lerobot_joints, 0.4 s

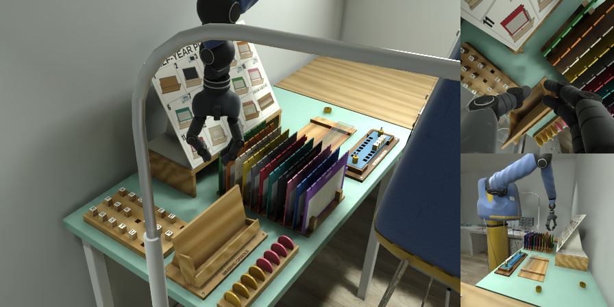R joints 103 15 -113 114 -66 2 -38, 624 54 187, 1 2 -100, -71 -71 -3, 20, tips 0 -22 176, 15 20 178, -15 20 178. Torso joints 821. Base. Camera -74 765 856, 56 -61 -56, -74 -67 0
{"j1.pos": 102.5, "j2.pos": 15.0, "j3.pos": -113.2, "j4.pos": 114.0, "j5.pos": -66.0, "j6.pos": 1.9, "j7.pos": -37.7, "grip.pos": 13, "thumb_x.pos": 0.0, "thumb_y.pos": -22.0, "thumb_z.pos": 176.2, "index_x.pos": 15.2, "index_y.pos": 20.3, "index_z.pos": 178.1, "middle_x.pos": -15.2, "middle_y.pos": 20.4, "middle_z.pos": 178.0, "t1.pos": 821.2, "forward.pos": 0.0, "left.pos": 0.0, "turn_left.pos": 0.0}

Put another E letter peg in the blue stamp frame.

{"j1.pos": 99.9, "j2.pos": 4.5, "j3.pos": -118.6, "j4.pos": 102.2, "j5.pos": -60.1, "j6.pos": 3.7, "j7.pos": -77.1, "grip.pos": 13, "thumb_x.pos": 0.0, "thumb_y.pos": -22.1, "thumb_z.pos": 176.2, "index_x.pos": 15.2, "index_y.pos": 20.4, "index_z.pos": 178.0, "middle_x.pos": -15.2, "middle_y.pos": 20.2, "middle_z.pos": 178.0, "t1.pos": 820.9, "forward.pos": 0.0, "left.pos": 0.0, "turn_left.pos": 0.0}
